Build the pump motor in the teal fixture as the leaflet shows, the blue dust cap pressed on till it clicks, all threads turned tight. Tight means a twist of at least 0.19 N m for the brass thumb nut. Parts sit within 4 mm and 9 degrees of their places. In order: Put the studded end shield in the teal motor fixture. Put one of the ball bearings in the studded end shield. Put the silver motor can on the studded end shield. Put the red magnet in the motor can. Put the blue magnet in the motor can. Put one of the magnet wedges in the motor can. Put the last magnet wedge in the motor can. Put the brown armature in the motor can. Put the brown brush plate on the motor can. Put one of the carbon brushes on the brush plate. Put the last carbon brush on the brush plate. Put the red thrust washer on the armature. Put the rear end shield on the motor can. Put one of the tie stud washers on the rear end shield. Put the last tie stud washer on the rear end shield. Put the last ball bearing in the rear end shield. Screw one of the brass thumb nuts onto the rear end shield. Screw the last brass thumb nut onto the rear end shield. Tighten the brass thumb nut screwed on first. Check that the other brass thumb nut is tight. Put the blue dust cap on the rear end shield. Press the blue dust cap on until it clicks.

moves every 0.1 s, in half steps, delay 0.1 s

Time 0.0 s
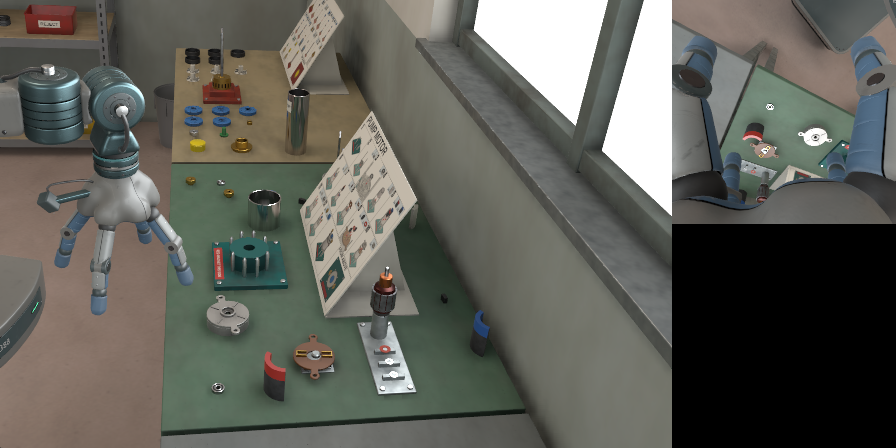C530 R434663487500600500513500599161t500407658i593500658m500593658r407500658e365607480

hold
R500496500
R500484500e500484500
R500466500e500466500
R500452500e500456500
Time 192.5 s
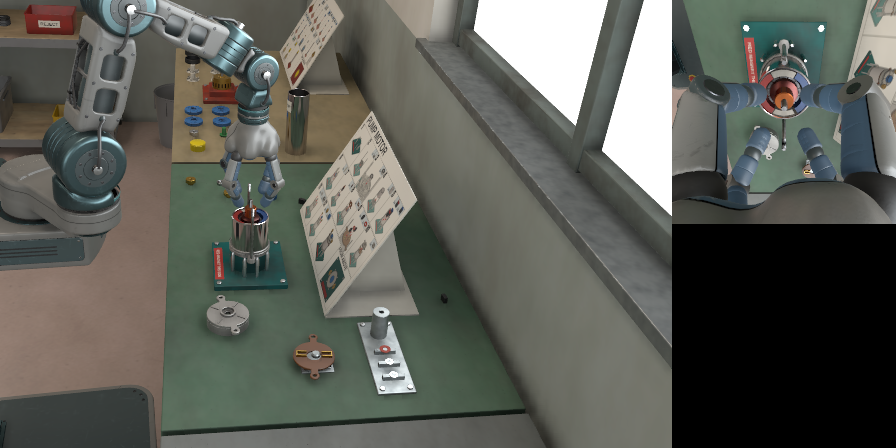C530 R471685593500600500582500442064t500458658i541500657m500541658r459500658e419586557

R514472442500490500500
R520484421499488502500
R532500407499486502500
R541514402500486500500
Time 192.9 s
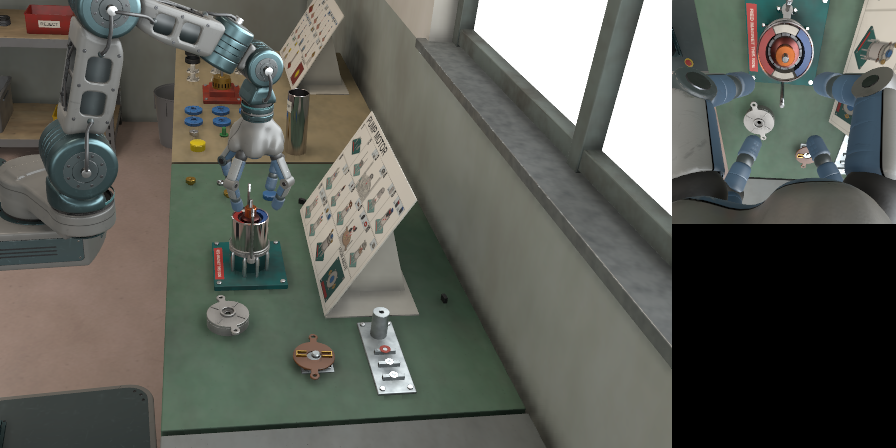C530 R474680579500600500586500449085t500448658i552500657m500552657r448500658e415585552

R547526401500488500500
R550532404500490500500
R553538409498492499500
R555542411498492499500e548528472
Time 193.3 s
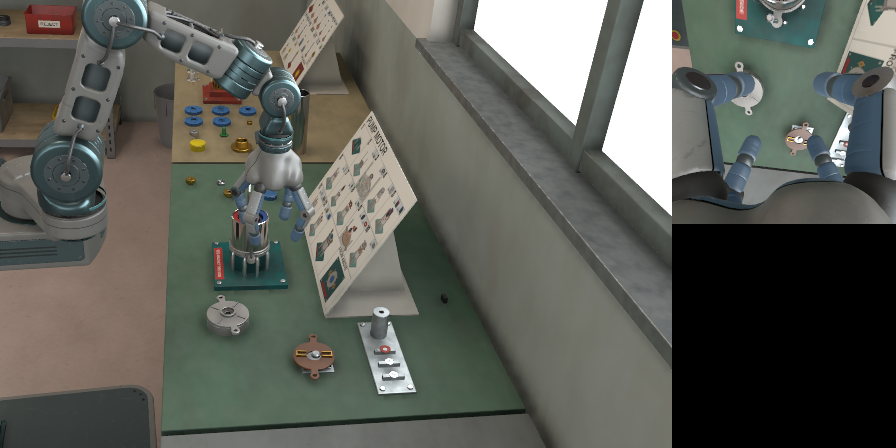C530 R485686558499600500590501457086t500448658i552500657m500552657r448500658e421587547

R553544409498492499500
R552544411498492499500
R554544412498492499500
R555544413500492497500
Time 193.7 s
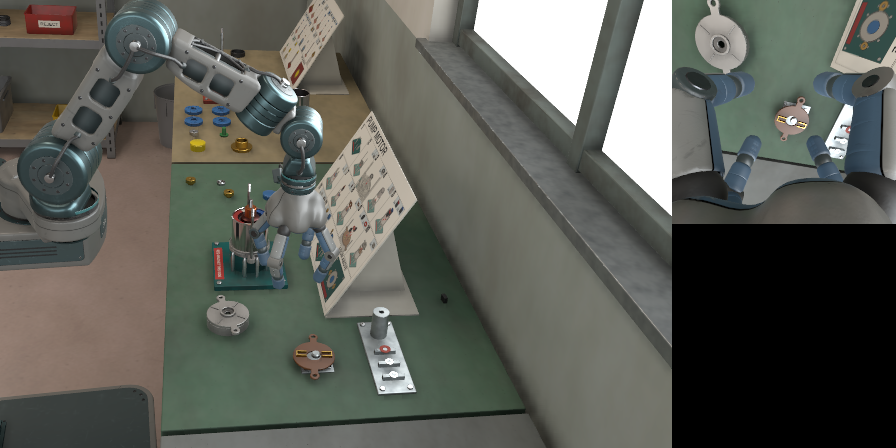C530 R496695539499600500593501463086t500448658i552500657m500552657r448500658e432593540

R551552418500492497500
R544562430498494499500
R530568457498496499500
R514564480
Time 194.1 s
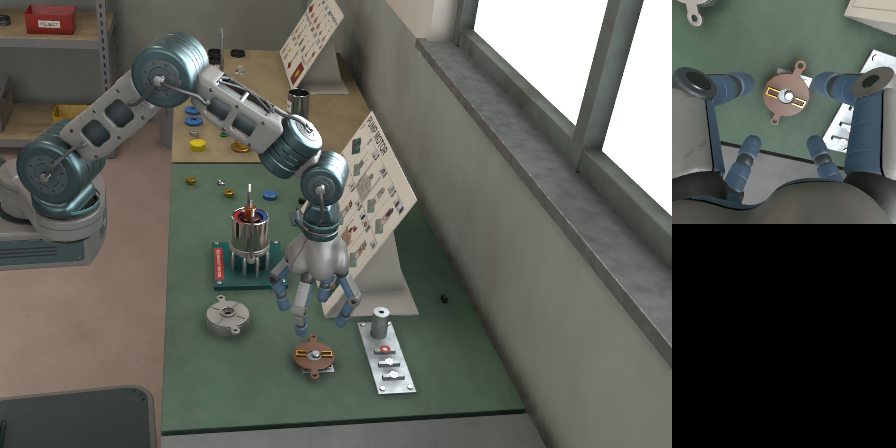C530 R506707522499600500595501468086t500448658i552500657m500552657r448500658e444603533

R504540495
hold
hold
R500498503500500500500
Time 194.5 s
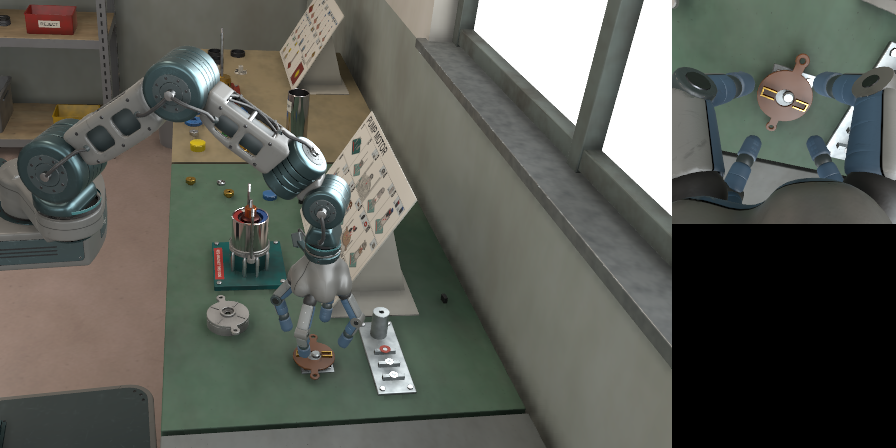C530 R507714521500600500595500468086t500448658i552500657m500552657r448500658e448608531

hold
hold
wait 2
R501522498
R503544497
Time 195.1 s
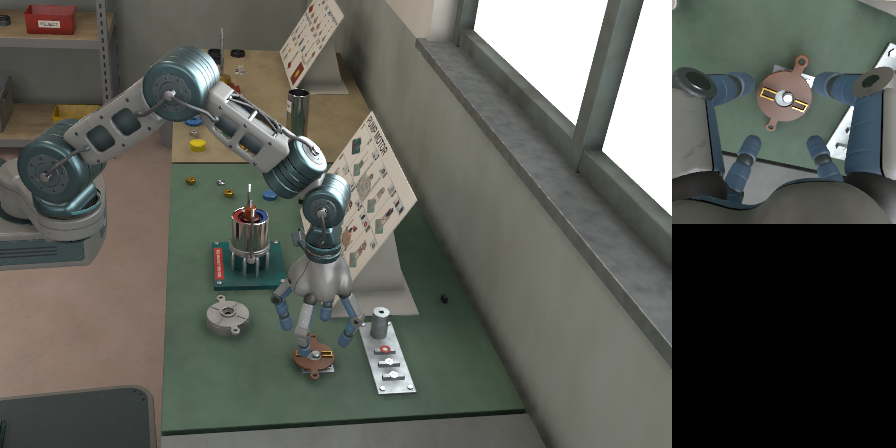C530 R507714521500600500595500468086t500448658i552500657m500552657r448500658e448608531

R501550498
R500544500e512528494
R498534499
R498524499
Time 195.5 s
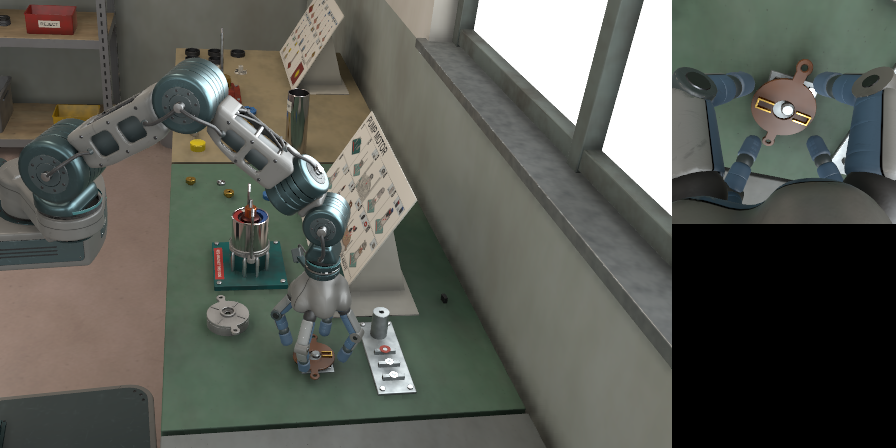C530 R507722521499600500595500468086t500448658i552500657m500552657r448500658e452613531

R500512500
hold
hold
Rt500505500i495500500m500495500r505500500
